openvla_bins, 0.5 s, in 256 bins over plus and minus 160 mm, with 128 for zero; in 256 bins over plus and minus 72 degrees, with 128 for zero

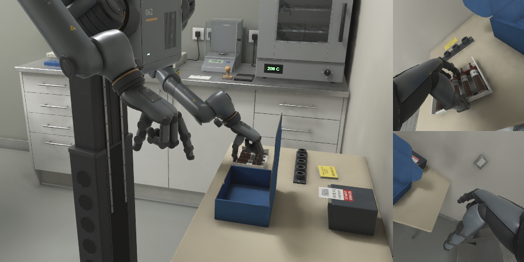R -70 39 853, -1 94 35, 90 16 -41, 71, tips 17 -13 122, 29 105 124, 6 44 75, -13 40 67. L 179 97 1465, 0 94 34, -99 -5 13, 44, tips 16 -4 124, 27 -86 125, 6 -44 68, -13 -40 60. Base. Camera 613, 1 -94 -35

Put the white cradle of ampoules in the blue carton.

128 128 128 128 128 128 187 128 128 128 128 128 128 128 128 128 128 128 128 127 94 104 128 128 128 79 128 128 128 128 129 128 128 128 126 128 127 126 128 128 128
